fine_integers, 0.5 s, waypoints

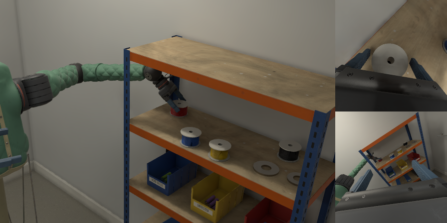R 519 -110 266, 22 97 -7, 93 -23 -27, 110. L 385 841 49, 64 29 -71, 41 -91 0, 110. Camera 1493 -589 867, -58 70 -43, 75 65 5
51901,-11041,26564,-15247,-9092,-11335,11000,38507,84113,4913,-27034,-5829,-11160,11000

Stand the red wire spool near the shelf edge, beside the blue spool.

51833,-11142,26610,-15229,-9092,-11355,11000,39711,84657,3500,-27080,-5694,-11209,11000
